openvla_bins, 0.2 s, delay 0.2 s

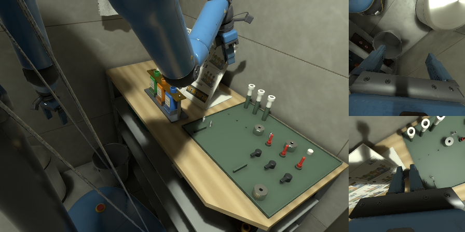R 216 -224 835, 31 69 65, 26 60 -76, 17. L -595 15 1076, -2 79 61, -92 -26 30, 94. Base. Camera 1290, 2 -79 -61

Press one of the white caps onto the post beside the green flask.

97 125 143 128 120 121 22 128 128 128 128 128 128 255 128 128 128
